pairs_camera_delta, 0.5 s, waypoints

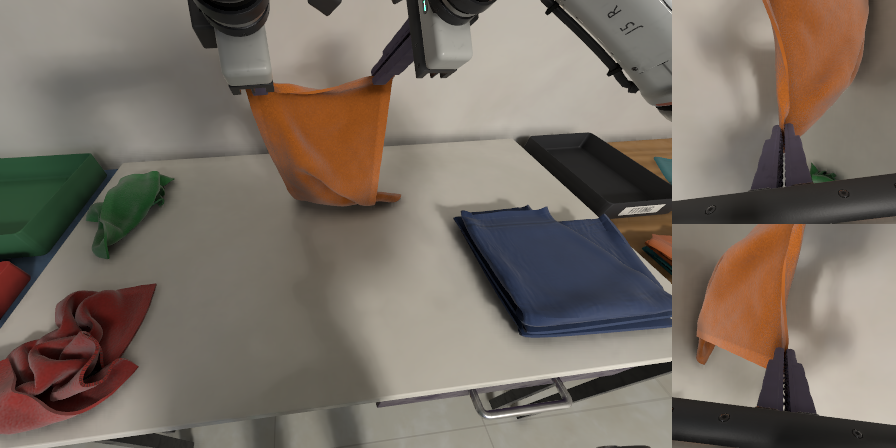R 75 -250 449, -30 -2 95, -15 -99 -7, 3. L -120 -218 418, -15 -6 99, 14 99 8, 4. Base. Head -6 47. Camera 1283, 0 -68 -73

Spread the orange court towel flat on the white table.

R: position x=-19 y=-85 z=+7 rotation rx=+6.9 ry=-2.9 rz=-0.7 grip=+3 | L: position x=-18 y=-78 z=-1 rotation rx=+6.8 ry=-3.6 rz=-1.4 grip=-2 | base forward=+0 left=+0 turn_left=+0.0
